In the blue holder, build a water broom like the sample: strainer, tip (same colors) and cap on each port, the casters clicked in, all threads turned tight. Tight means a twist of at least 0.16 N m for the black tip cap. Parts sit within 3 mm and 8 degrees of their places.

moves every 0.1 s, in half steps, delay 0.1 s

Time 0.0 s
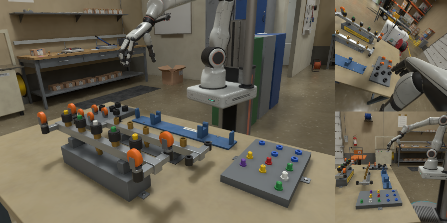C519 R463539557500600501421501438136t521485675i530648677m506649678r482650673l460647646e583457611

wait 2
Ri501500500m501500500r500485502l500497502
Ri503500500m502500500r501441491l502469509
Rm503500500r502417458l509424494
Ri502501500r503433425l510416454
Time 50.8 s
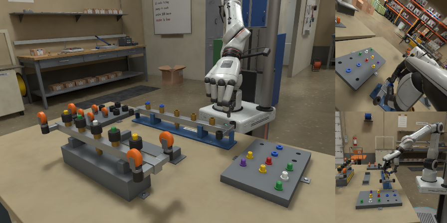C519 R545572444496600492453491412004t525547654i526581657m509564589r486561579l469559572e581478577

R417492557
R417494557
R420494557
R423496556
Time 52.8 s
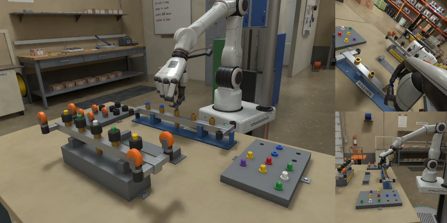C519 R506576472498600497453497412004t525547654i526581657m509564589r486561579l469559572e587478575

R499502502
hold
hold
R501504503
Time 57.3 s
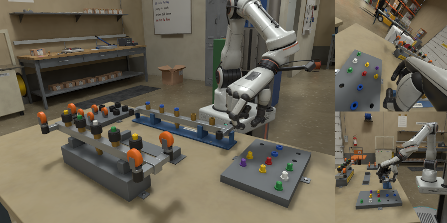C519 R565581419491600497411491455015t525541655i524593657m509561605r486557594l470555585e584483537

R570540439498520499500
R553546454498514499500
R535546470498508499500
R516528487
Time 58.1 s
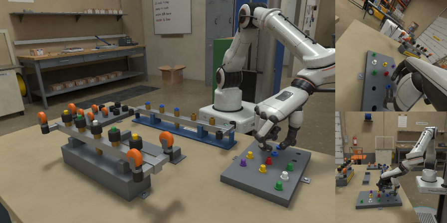C519 R578592408491600497406491467015t525541655i524593657m509561605r486557594l470555585e590492520

hold
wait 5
R496504502
R494512501
R497518501
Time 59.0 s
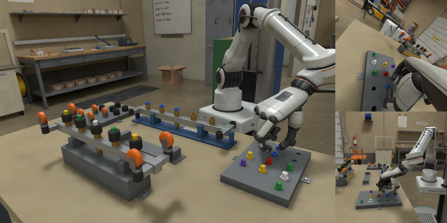C519 R578593408491600497406490467015t525541655i524593657m509561605r486557594l470555585e590493519

R499518502
R501514503
R499508502
hold
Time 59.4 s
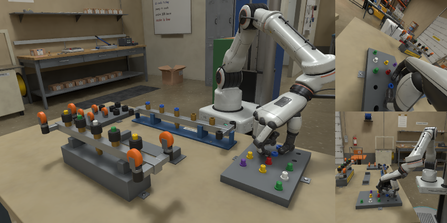C519 R578596408491600497406490467015t524541654i524593657m509561605r486557594l470555585e591493518

hold
Rt500504501i500495500
hold
Ri501495500
Rt500502500i501494500
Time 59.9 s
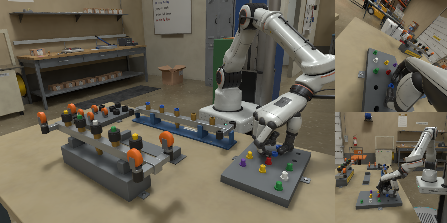C519 R578596408491600497406491467009t524545655i525589657m509561605r486557594l470555585e591493518

Ri501494500
Rt500502500i500494500
Rt500499500i500494499
Rt500498500i501494499
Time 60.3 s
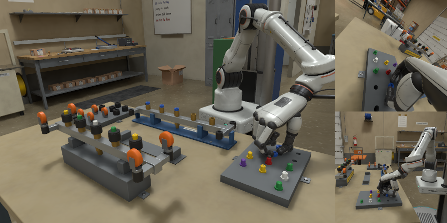C519 R578596408491600497406491467005t524546654i526583657m509561605r486557594l470555585e591493518

Rt500501500i500498499l500500499
R501500503t501505498i501496497m500501497r500501497l500500497
Rt501509497i501494496m500500495r500500496l501500496
Rt501509497i501493496r500500496l501501496
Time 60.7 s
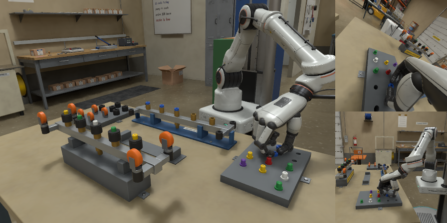C519 R578597408491600497406490467003t525547653i526580656m509562602r486557591l470556582e591493518

R499490502t500509498i501492497m500500495r500500496l501501496
R499476502m500500496r499500496l501501496
R499464502i502491496m500500496r499500496
R499462502m500500496r500501496l500501497
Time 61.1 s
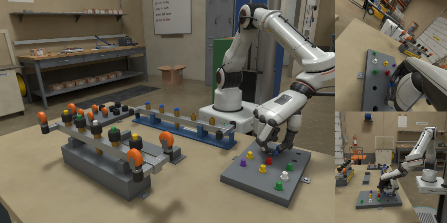C519 R578592408491600497406490467002t524548654i526581657m509562596r486557586l470557577e590492519

R492454509m500500496r500501496l500501497
R477442523t501508496m500500496r500501496l500501497
R459438540m500501496l500501497
R444448554r499502498
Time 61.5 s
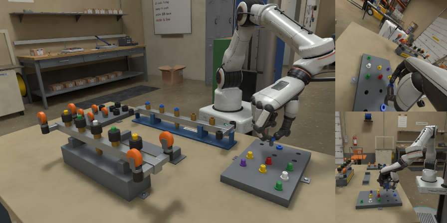C519 R574583411491600497406490467002t524548654i526581657m509562592r486558582l470558574e589490524

R433460563m500502498l500501499
R428470567
R428476567r500502499
R427478569
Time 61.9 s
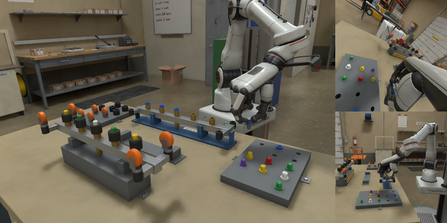C519 R557574426491600497406491466003t525548654i526581657m509564589r486560580l469559572e582481543

R426482570
R426484570
R426488570
R427490569
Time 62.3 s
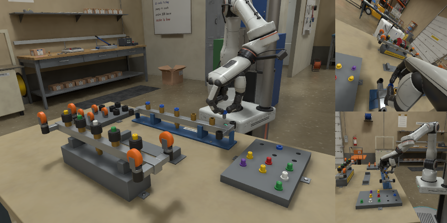C519 R543571439492600497406491466003t525548654i526581657m509564589r486561580l469559572e579478554

R427492569
R426494570
R432498565
R446504551
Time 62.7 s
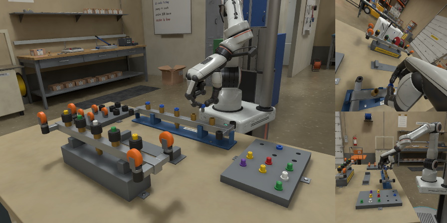C519 R525570455492600497406491466003t525548654i526581657m509564589r486561580l469559572e580477570

R466506532
R485502514
hold
hold
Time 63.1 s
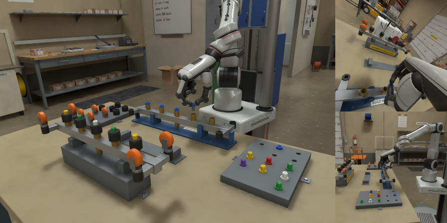C519 R521571460491600498406491467003t525548654i526581657m509564589r486561580l469559572e581478573

hold
R500500500499500502500
hold
R502506501
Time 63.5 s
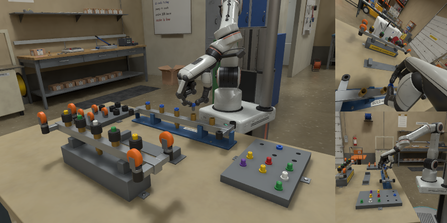C519 R521571459490600497406490467003t525548654i526581657m509564589r486561580l469559572e581478573

R502512501
R500516500
R499514502
R499510502
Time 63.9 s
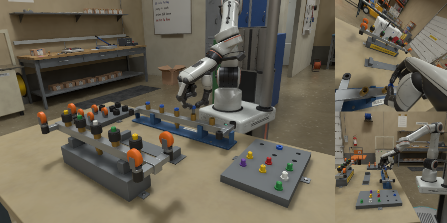C519 R521574459490600497406490467003t525548654i526581657m509564589r486561580l469559572e580478571

R499506502
R499504502
hold
hold
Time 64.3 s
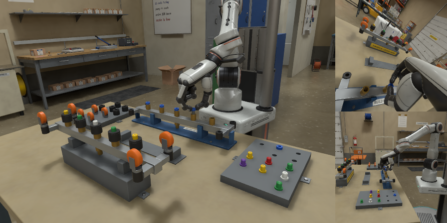C519 R521576459490600497406490467003t525548654i526581657m509564589r486561580l469559572e580478571

hold
R501504503
R501510503
R499514502
R499512502
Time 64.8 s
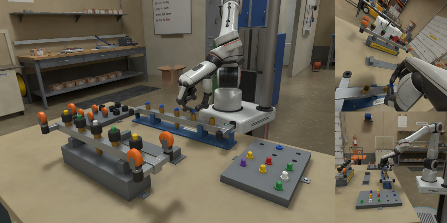C519 R521577459490600497406490467003t525548654i526581657m509564589r486561580l469559572e580478571

R501510503
R501508503
hold
hold
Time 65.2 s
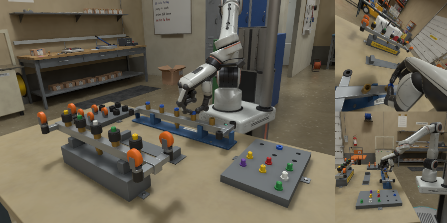C519 R521579459490599497406490467004t525547654i526581657m509564589r486561580l469559572e580477570

Rt502506498i501494497
Rt500502499i500498499
Rt500499500i500501500
Rt500498500i500501500
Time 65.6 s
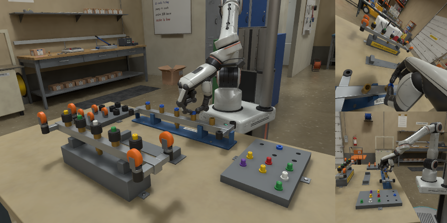C519 R521579459490600497406490467006t525546654i526582657m509564589r486561580l469559572e580477570

Rt500498500i500502500
Rt500498500i500502500
Rt499494501i499507500m500499503r500499502l500499502
Rt499493500i498510499m500499508r500498506
Rt500496500i499507499m500497510r500498504l501497507
Rt500501500m500499510r500498509l501499504
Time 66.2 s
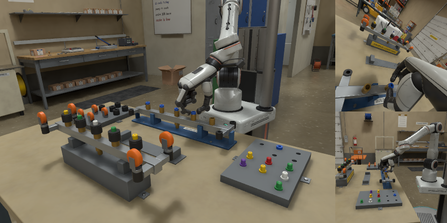C519 R521579459490600497406490467016t524539654i525591657m509563595r486559584l469558575e580477570

R500496500m500500508l502497505
R500482500t500501500r500499506l501498504
R504468498500498500500m500500503r500500503l501498504
R531466483500490500500i499500500r500500502
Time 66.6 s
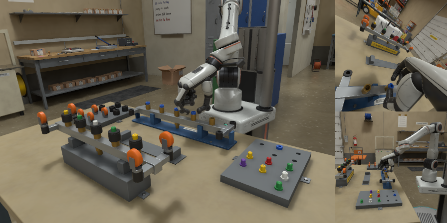C519 R521577459490599497406490466015t524541654i525592656m509562604r486557592l470555582e580478571

R562476462500480500500l500501502
R578490449500474500500
R582500447501472498500
R585504446499472497500l500500501
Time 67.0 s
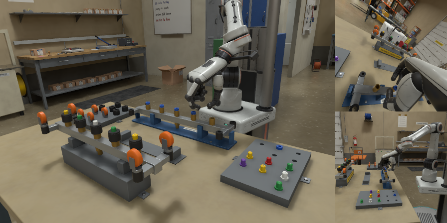C519 R532573452490599496411489455015t524541654i524592656m509561605r486557593l470555584e580477571

R585506446499472497500
R585510446499472497500
R582514447499472497500
R582516447498472496500
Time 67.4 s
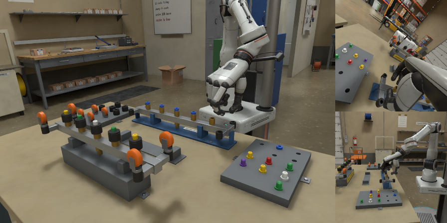C519 R553575438491600495424490436015t524541654i524592656m509561605r486557593l469555585e579478563

R581518449497472498500
R581524449497472498500
R581528449498474496500
R577536451499474497500
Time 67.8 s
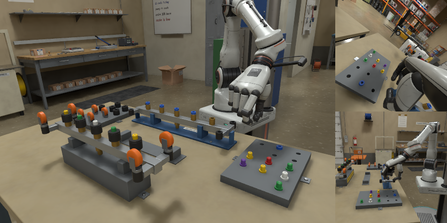C519 R571580427493600494439490421015t524541654i524592656m509561605r486557593l469555585e581479554

R572542455498476499500
R551548467498482496500
R530544481498488496500
R512528493
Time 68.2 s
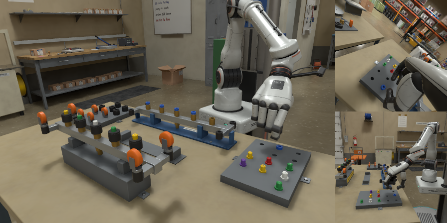C519 R585589418494600494452492413015t524541654i524592656m509561605r486557593l469555585e583481544

hold
hold
hold
R497506501
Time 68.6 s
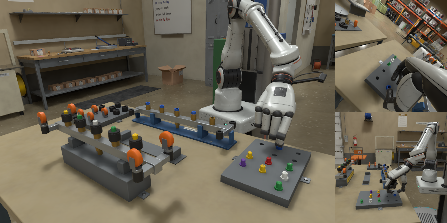C519 R586592417495600493453491412015t524541654i524592656m509561605r486557593l469555585e583481544

R497514498
R497518498
R497516501
R499512502
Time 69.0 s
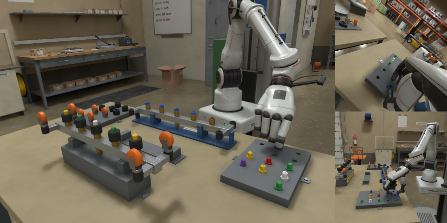C519 R586595417495600493453491412015t524541654i524592656m509561605r486557593l469555585e584481542

R501508503
R501504503
hold
hold
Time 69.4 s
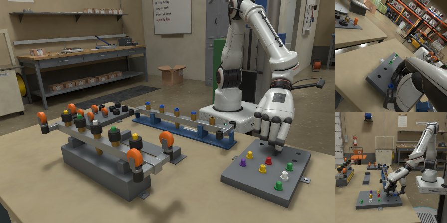C519 R586597417495600493453491412014t524541654i524592656m509561605r486557593l469555585e584482541

Rt501504501i501495500
hold
Ri500495500
Rt500502500i500495500
Ri501495500
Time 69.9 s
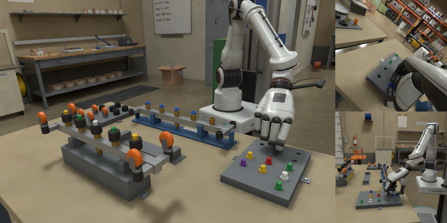C519 R586596417495600493453491412008t525545654i525587657m509561605r486557593l469555585e584482541

Rt500502501i501495500
Rt500498501i501495500
Ri500495500
Rt500501500i500499499
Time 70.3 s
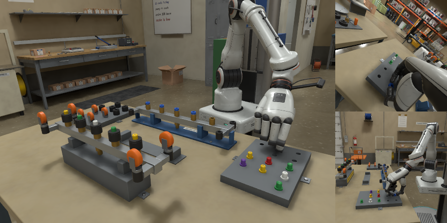C519 R586596417495600493453491412005t525546654i526582657m509561605r486557593l469555585e584482541

Rt500505498i500497497m500500497r500500497l501501497
Rt501509497i501494496m500499495r500500496l501501496
Rt501509497i501493496m500500495r500500496
R499492502t501509498i502492497m500500495r500500496l501501496
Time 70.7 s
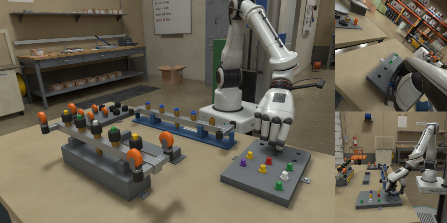C519 R586597417495600493453491412003t525547654i526581656m509561601r486557590l470556581e584482541

R499478502m500500495r500500496
R499464502m500500496r500501496l501501497
R499458502i501491495m500500496r500501496l500501497
R489452505m500500496r499501496l500501497
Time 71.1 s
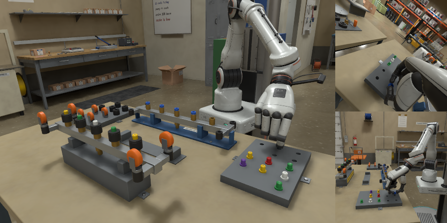C519 R586590417495600492453491412002t525548654i526581657m509561595r486558585l470558577e583481544

R474438516t500508496m500500496r499501496l500501497
R453432531
R432442543m500502498r500502498l500501498
R417456550500500500500
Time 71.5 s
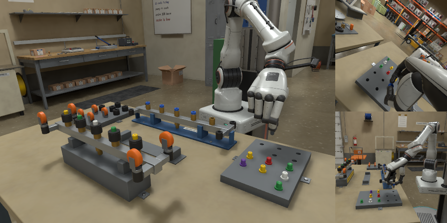C519 R578579421495600492453491412002t525548654i526581657m509562591r486559581l469559574e581479552

R412466554
R412474554m500501499r499502499
R410480555
R410486555
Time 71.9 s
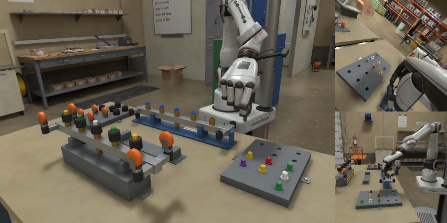C519 R559572433496600492453491412003t525548654i526581657m509564590r486561580l469559573e579477566

R408490556
R416496552
R432502543
R456506528
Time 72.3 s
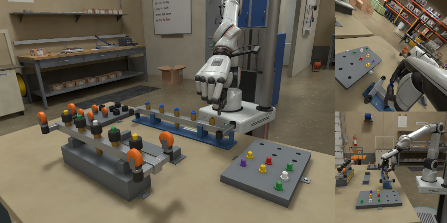C519 R541571444496600492453491412004t525548654i526581657m509564589r485561580l469559573e581478575

R481504514
hold
hold
R499498502
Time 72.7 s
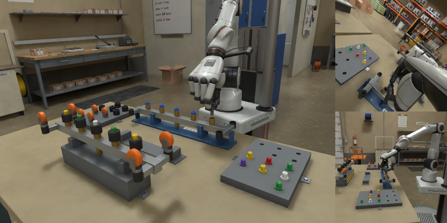C519 R537572446496600493453491412004t525548654i526581657m509564589r485561580l469559573e582478576

hold
R499502502498500499500
R501508503498500496500
R501514503
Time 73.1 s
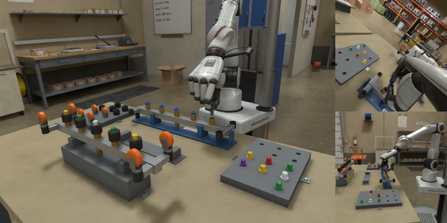C519 R537572446496600492453491412004t525548654i526581657m509564589r485561580l469559573e582478576

R501514503
R502512501
R500508500
R499506502
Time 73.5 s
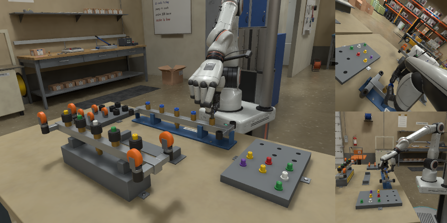C519 R537575446497600492453492412004t525548654i526581657m509564589r485561580l469559573e582478575

hold
hold
hold
R501506503
R501512503
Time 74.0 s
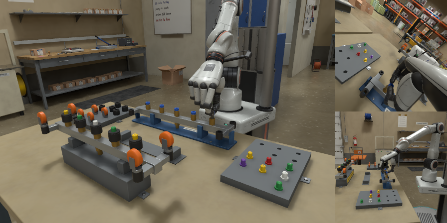C519 R537576447497600492453492412004t525548654i526581657m509564589r485561580l469559573e582478575

R499512502
R499510502
R499510502
R499508502
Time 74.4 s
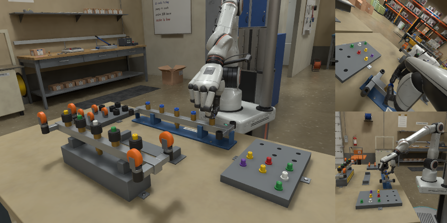C519 R537579447497600492453492412004t525548654i526581657m509564589r485561580l469559573e581478574

R499504502
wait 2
Rt500504499i501496498
Rt500500501i500499500
Rt500499500i500501500
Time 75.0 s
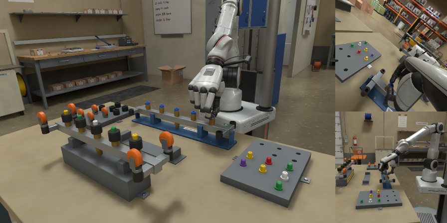C519 R537580446497600492453491412004t525547654i526581657m509564589r485561580l469559573e581478574

Rt500498500i500502500
Rt500497500i500502500
Rt500497500i499503500
Rt500495500i499508500m500499506r500497504l501498503
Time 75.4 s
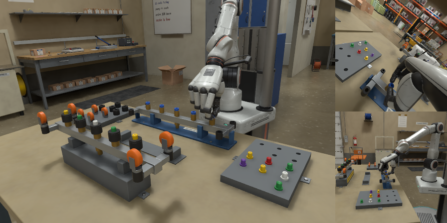C519 R537580447497600492453492412008t525545654i526584657m509564589r485561580l469559573e581478573

Rt500497500i499507500m500499508r500498504l500498504
Rt500499500i500504500m500500508r500497509l501497508
Rt500501500m500500508l500499505
R502488501m500499507r500500505l501500503
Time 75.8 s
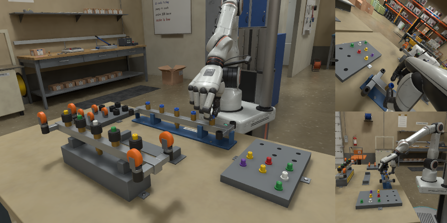C519 R537580447497600492453492412014t524541654i525591657m509563598r486558587l469556579e581478573

R502472501m500499506r500500503l501500502
R504466493500504500500m500500502r500500503l501500502
R513472477500512500500m500500501r500500503l500500502
R523484460500518500500r500500502l500500502
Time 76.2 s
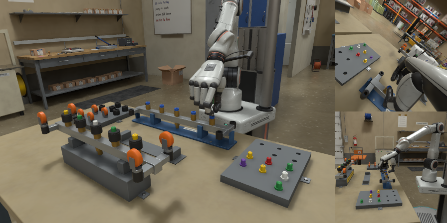C519 R538574444497600492449491415013t524542654i525591657m509562605r486557593l469556583e581478574

R529494447500522500500
R534502439502528501500l501499501
R541508429501532503500
R543514423501534503500
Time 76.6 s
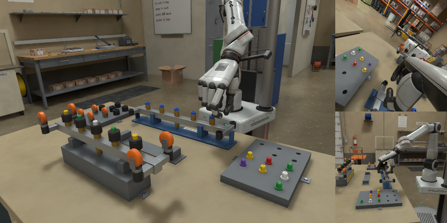C519 R545574433495600493435492425013t524542654i525591657m509562605r486557594l470556584e579477565

R544522421502536501500
R545530419500536500500
R546540422499534502500
R538548437499528502500
